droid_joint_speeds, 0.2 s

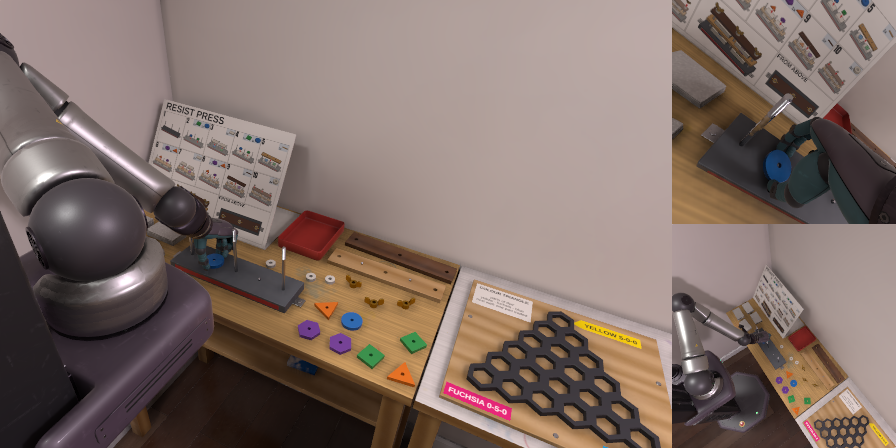R joints -70 72 -44 124 163 32 -103, 434 148 37, 0 0 -100, 100 0 0, 40, tips 15 17 124, 24 72 125, 6 72 125, -10 42 57, -22 41 52. Torso joints 799. Base. Camera -204 -398 700, 77 30 -56, 41 -91 8

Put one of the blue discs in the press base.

[-0.05, 0.06, -0.05, 0.00, -0.07, 0.02, 0.13, 0.58, 0.000, -0.035, 0.005, 0.000, 0.016, 0.000, 0.000, 0.024, 0.005, 0.000, 0.000, 0.000, 0.000, 0.000, 0.000, 0.007, 0.000, 0.000, 0.00]
